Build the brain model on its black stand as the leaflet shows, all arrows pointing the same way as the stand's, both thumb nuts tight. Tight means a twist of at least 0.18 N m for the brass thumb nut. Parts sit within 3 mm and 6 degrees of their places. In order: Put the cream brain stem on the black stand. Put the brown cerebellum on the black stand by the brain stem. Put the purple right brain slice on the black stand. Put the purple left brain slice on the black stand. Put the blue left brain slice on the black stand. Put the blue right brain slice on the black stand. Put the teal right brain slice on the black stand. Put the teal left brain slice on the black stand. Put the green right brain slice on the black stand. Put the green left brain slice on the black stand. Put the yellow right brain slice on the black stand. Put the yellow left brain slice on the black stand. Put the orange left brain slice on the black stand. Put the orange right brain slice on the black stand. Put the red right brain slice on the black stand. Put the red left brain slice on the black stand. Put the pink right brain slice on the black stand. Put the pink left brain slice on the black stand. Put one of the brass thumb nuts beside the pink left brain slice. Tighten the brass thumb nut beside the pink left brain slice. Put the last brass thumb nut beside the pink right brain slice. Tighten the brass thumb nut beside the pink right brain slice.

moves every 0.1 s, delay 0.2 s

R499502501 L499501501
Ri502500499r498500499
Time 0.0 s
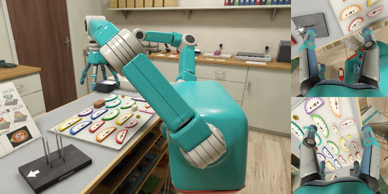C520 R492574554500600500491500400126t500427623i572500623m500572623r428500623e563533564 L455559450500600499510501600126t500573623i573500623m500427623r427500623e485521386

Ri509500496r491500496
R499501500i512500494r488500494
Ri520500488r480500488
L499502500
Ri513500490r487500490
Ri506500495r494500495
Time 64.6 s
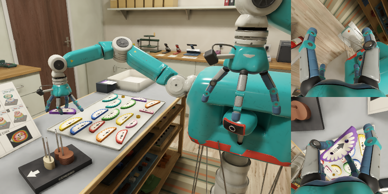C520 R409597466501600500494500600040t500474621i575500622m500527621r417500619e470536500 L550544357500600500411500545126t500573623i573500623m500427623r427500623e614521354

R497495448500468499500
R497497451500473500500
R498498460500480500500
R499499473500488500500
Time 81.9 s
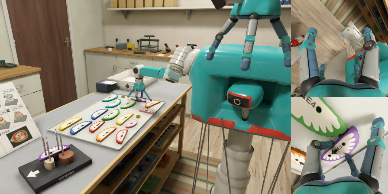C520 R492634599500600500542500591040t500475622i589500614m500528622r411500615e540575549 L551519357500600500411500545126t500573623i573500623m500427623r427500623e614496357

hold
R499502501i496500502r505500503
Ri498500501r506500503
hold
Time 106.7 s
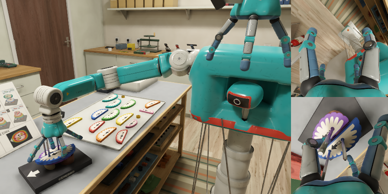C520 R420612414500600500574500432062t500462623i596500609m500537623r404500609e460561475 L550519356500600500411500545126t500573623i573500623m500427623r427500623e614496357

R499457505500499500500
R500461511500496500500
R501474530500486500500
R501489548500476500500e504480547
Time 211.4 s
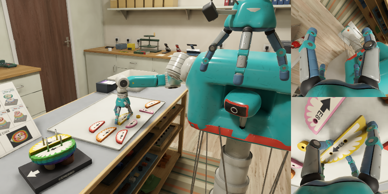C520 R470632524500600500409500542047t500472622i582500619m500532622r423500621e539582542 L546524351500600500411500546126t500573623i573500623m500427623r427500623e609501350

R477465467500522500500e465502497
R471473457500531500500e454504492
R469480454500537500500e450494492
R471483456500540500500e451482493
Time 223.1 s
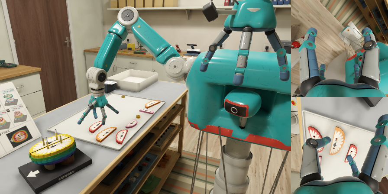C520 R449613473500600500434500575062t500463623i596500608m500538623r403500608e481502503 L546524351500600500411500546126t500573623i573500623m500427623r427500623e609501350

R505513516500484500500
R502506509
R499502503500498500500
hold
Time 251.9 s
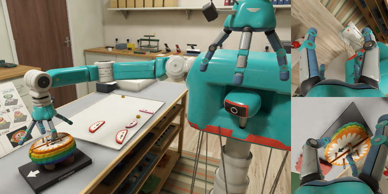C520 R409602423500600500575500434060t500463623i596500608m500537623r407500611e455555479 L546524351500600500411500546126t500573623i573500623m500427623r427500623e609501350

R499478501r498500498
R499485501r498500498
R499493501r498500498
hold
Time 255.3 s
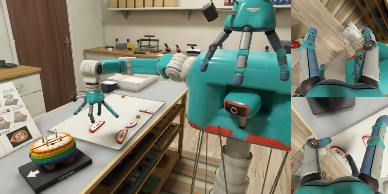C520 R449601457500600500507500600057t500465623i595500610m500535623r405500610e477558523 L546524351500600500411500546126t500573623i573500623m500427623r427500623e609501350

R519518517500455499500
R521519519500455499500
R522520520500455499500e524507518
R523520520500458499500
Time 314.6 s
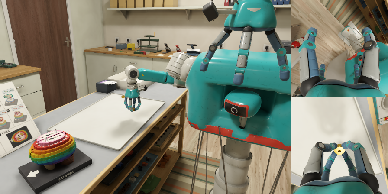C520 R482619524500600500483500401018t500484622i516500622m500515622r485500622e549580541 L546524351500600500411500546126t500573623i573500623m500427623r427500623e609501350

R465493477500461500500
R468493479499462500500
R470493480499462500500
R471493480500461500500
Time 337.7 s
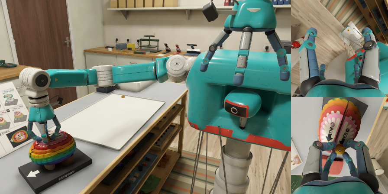C520 R413598411500600500547500412028t500479621i521500622m500521621r480500622e454558470 L546524351500600500411500546126t500573623i573500623m500427623r427500623e609501350

R499500501499444500500t500498501m500503501r497500501
R499500502500444500500t500498501
R499500501500443500500
R499500500500443499500
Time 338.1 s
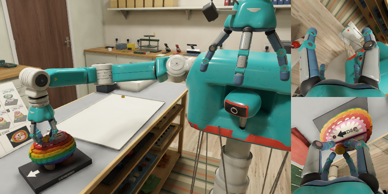C520 R413598411500600500597500476033t500477622i524500623m500523622r477500623e454556470 L546524351500600500411500546126t500573623i573500623m500427623r427500623e609501350

R498500500500444499500
R498500501500444500500
R499500502499444500500
R499500501499444499500
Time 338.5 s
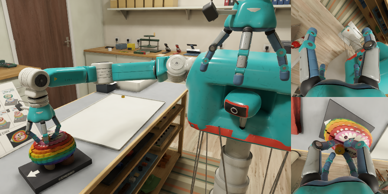C520 R413598410501600500582499557036t500475623i524500623m500524623r476500623e454555470 L546524351500600500411500546126t500573623i573500623m500427623r427500623e609501350

R499500501500444499500
R499500500500444500500e500499500
R499500501499444500500
R499501501500443500500
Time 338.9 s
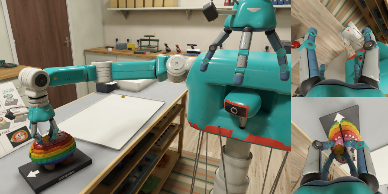C520 R413598411501600500513500599036t500475623i524500623m500524623r476500623e454553470 L546524351500600500411500546126t500573623i573500623m500427623r427500623e609501350

R498500501500443500500
R499500500500444499500
R499500501500444499500
R498500501500444500500t500503500i498500500m500498500r502500500
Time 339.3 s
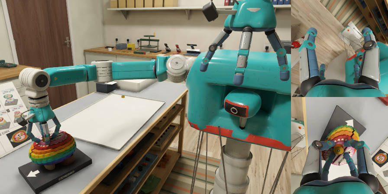C520 R413598411500600500434500575036t500475623i524500623m500524623r476500623e454553471 L546524351500600500411500546126t500573623i573500623m500427623r427500623e609501350

R498500501500444500500t500505500i496500500m500496500r505500500
R499500501500444499500t500505500
R499500501500444499500t500505500i496500500m500496500r505500500
R499501501499447499500t500500499i496500500m500496500r504500500
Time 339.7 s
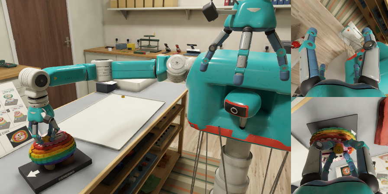C520 R413598411500600500400500502032t500478623i523500623m500523623r477500623e454552470 L546524351500600500411500546126t500573623i573500623m500427623r427500623e609501350

R499501501499482500500t500503499i498500499m500498499r503500499
R498501501500528500500t500513493i483500492m500484492r517500491e500503499
R498501501500554500500t500522487i472500481m500473482r528500481
R499501500500560500500t500520489i474500484m500477486r524500485
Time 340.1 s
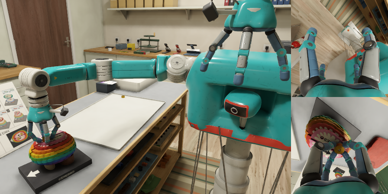C520 R413598411500600500417500444026t500480623i519500623m500519623r482500623e454551471 L546524351500600500411500546126t500573623i573500623m500427623r427500623e609501350

R498500500500560501500t500521487i472500481m500476484r527500482
R498500500500560501500t500525484i467500476m500471479r532500476
R498500500500561501500t500529480i464500470m500467473r535500470
R497500499500561500500t500531477i461500465m500464468r538500465
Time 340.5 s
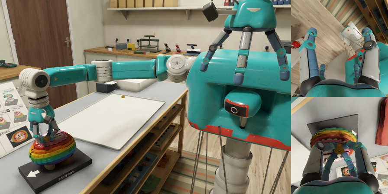C520 R413599411500600500403500524019t500482622i517500621m500515620r484500621e454553471 L546524351500600500411500546126t500573623i573500623m500427623r427500623e609501350

R497499499500561500500
R497499500500561501500i462500467m500465469e500503499
R497499500500560502500t500529478i463500467r538500466
R497499500500560501500
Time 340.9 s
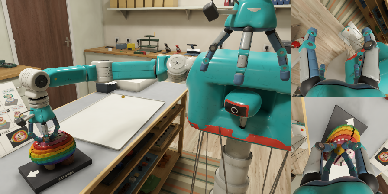C520 R413599411501600501458500591018t500483622i516500621m500515620r484500621e454553470 L546524351500600500411500546126t500573623i573500623m500427623r427500623e609501350

R496499500500561501500
R496500500500561501500
R496499500500561501500
R496499500500561501500i462500466m500464468r538500465
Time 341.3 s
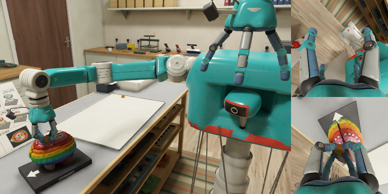C520 R414599411501600500544499590018t500483621i516500621m500515620r484500621e454555470 L546524351500600500411500546126t500573623i573500623m500427623r427500623e609501350

R496500501500561501500
R496500501500561501500e500504498
R496500501500561501500e500504498
R496500501500561500500e500503498
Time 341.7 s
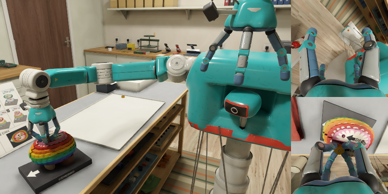C520 R414599410501600500598499522018t500483621i516500621m500515620r485500621e454555470 L546524351500600500411500546126t500573623i573500623m500427623r427500623e609501350

R496499502500561500500e500503498
R496500502501560501500
R497500502501560501500
R497500502500561500500t500526483i465500472m500467474r534500473
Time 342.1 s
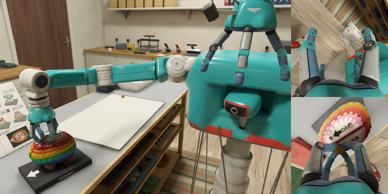C520 R413599410501600500578499437018t500483621i517500621m500515620r485500621e454558470 L546524350500600500411500546126t500573623i573500623m500427623r427500623e609501350

R497500502500561500500t500512494i483500491m500484491r517500491
R497500502500559500500t500499500i500500501m500500501r500500501
R498500502500541500500t500498500i501500500m500502500r498500500
R498500502500517500500t500498500i502500500m500503500r497500500
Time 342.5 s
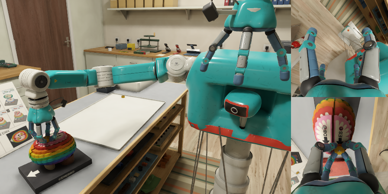C520 R413599410500600500500500400019t500483622i517500621m500515620r485500621e454559469 L546524350500600500411500546126t500573623i573500623m500427623r427500623e609501350

Rt500498499i501500499r498500499
R499501501
R499501501500498500500t500500499i500500499
R499500501500481500500
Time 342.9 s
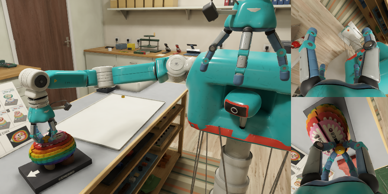C520 R413599411500600500464500407025t500480622i521500622m500518621r482500621e454559469 L546524350500600500411500546126t500573623i573500623m500427623r427500623e609501350

R499500501500459500500t500501500
R499499501500447500500
R499498501500444500500
R499499500500444499500e500497500
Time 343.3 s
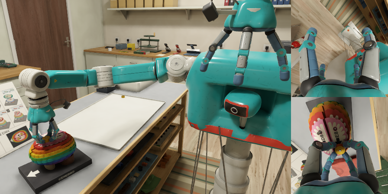C520 R413599411500600500493500400026t500480621i521500622m500519621r482500621e454559469 L546524350500600500411500546126t500573623i573500623m500427623r427500623e609501350

R499500501500444499500
R499500501499444499500
R498499501499444500500
R498500501500444500500
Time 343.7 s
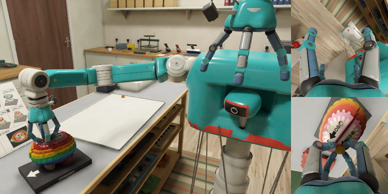C520 R413598411500600501569500428026t500480621i521500621m500519621r482500621e454557469 L546524350500600500411500546126t500573623i573500623m500427623r427500623e609501350

R499500501500444500500m500498499
R499500501500444499500
R498500502500443499500m500497498
R498500501499443500500
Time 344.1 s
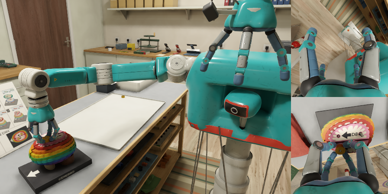C520 R413598410500600500600500503027t500480621i521500621m500520621r481500621e454555470 L546524350500600500411500546126t500573623i573500623m500427623r427500623e609501350

R499500501499444500500m500496498e500500502
R499500502500444500500
R498500501500444500500m500496499
R498500500500444499500
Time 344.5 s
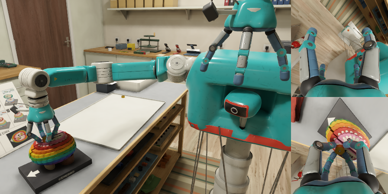C520 R413598411500600500564500577027t500480621i521500621m500520620r480500621e454555470 L546524351500600500411500546126t500573623i573500623m500427623r427500623e609501350

R498500501500444499500r502500499
R498500501499444499500r503500499
R499500501499444500500
R499500501500443500500r504500499
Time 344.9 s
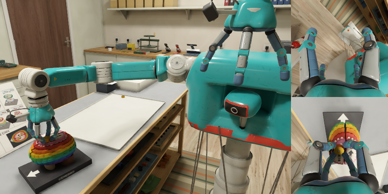C520 R413598411500600501486499599025t500480621i521500621m500518620r480500622e454554470 L546524351500600500411500546126t500573623i573500623m500427623r427500623e609501350

R499500501500443499500m500500501
R499500500500444499500m500501500
R499500501500444500500t500496502i501500502m500504503r498500501
R498500501499444500500i499500502m500500503r496500502
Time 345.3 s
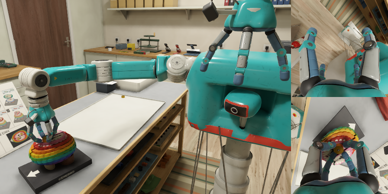C520 R413598411500600500417500555024t500479621i521500621m500517620r481500621e454552470 L546524351500600500411500546126t500573623i573500623m500427623r427500623e609501350

R498500501499444499500m500500503
R499501501500444499500i496500500m500497501
R499501501500447500500t500511496i485500493m500486493r515500494
R499501501500482500500t500525487i469500479m500470479r533500480
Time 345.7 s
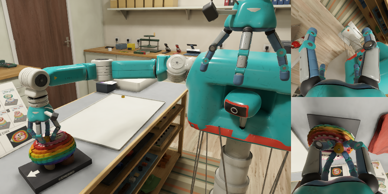C520 R413598411500600500403500475030t500476623i521500623m500519623r478500623e454551471 L546524351500600500411500546126t500573623i573500623m500427623r427500623e609501350

R499501501500528500500t500533477i459500462m500461463r542500463e500504499
R499500501500554500500t500530478i460500462r537500467
R499499501500560500500t500526482i464500470m500467472r533500474
R499499500500560501500t500521488i470500479m500473480r526500482
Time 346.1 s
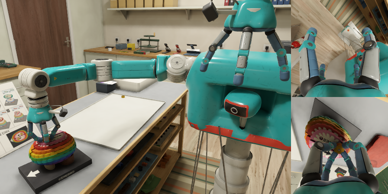C520 R413599411500600500411500454019t500481621i517500621m500513621r485500620e454552470 L546524350500600500411500546126t500573623i573500623m500427623r427500623e609501350

R499499500500560501500t500522487i468500477m500471478r528500480
R499499500499560500500t500525483i465500472m500468473r532500475
R498499499499560500500t500528480i462500467m500465468r535500470
R498499499500560501500t500529479i461500465m500464466r536500468
